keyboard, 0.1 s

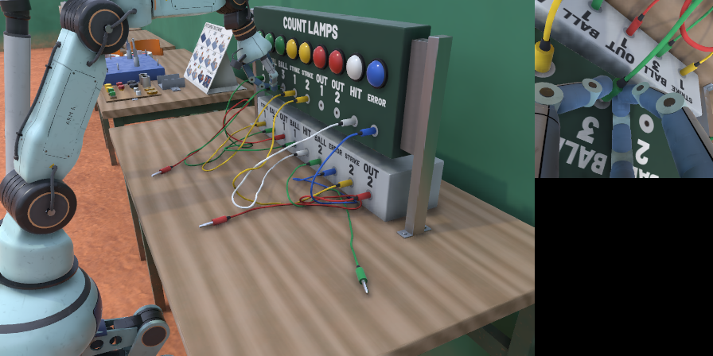R -2 285 1175, 37 92 14, -48 6 88, 4, tips 0 -20 144, 1 2 144, -7 1 147. Base. Camera 473, -1 43 90, 100 3 0

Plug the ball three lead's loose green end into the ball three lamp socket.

> a2 z13 thumb 0 -17 11 index 18 11 24 middle -22 11 27
